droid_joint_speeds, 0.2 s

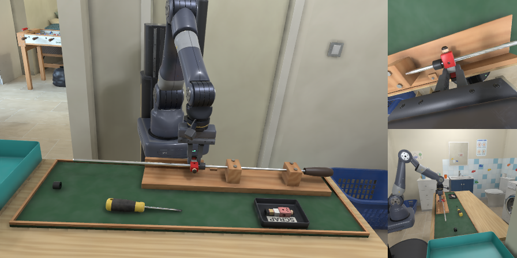R joints 0 25 97 1 60 14, 447 1 856, -4 1 -100, -25 -97 0, 18. Torso joints 386. Base. Camera 1200 -271 1332, -86 30 -42, 29 95 8

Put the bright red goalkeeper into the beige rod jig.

[-0.05, 0.01, -0.01, 0.00, -0.01, 0.05, 1.00, 0.000, 0.000, 0.000, 0.00]
